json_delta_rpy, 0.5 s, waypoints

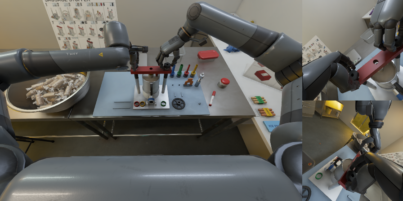R 569 -88 273, 0 -1 -100, -13 99 -1, 38, tips 17 20 123, 26 74 124, 6 73 124, -13 40 66. L 569 81 273, -1 -1 -100, -100 6 1, 36, tips 17 -20 124, 26 -73 125, 6 -73 125, -13 -40 66. Base. Head 0 58. Camera 118 0 654, 52 0 -85, -1 -100 0

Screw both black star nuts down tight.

{"right": {"position": {"x": 0.0, "y": 0.3, "z": -0.1}, "rotation": {"roll": 0.3, "pitch": 0.3, "yaw": 8.2}, "grip": 0.34, "thumb": {"thumb_x": 0.0, "thumb_y": -0.8, "thumb_z": 0.0}, "index": {"index_x": -0.3, "index_y": -4.7, "index_z": 0.0}, "middle": {"middle_x": 0.0, "middle_y": -7.6, "middle_z": 0.0}, "ring": {"ring_x": -0.3, "ring_y": 0.6, "ring_z": -0.7}}, "left": {"position": {"x": 0.8, "y": -0.5, "z": -0.5}, "rotation": {"roll": 0.4, "pitch": -0.1, "yaw": 8.1}, "grip": 0.32, "thumb": {"thumb_x": -0.1, "thumb_y": 0.6, "thumb_z": 0.0}, "index": {"index_x": -1.4, "index_y": 9.4, "index_z": 0.0}, "middle": {"middle_x": 0.0, "middle_y": 3.2, "middle_z": -0.3}, "ring": {"ring_x": 0.0, "ring_y": 0.0, "ring_z": 0.1}}}
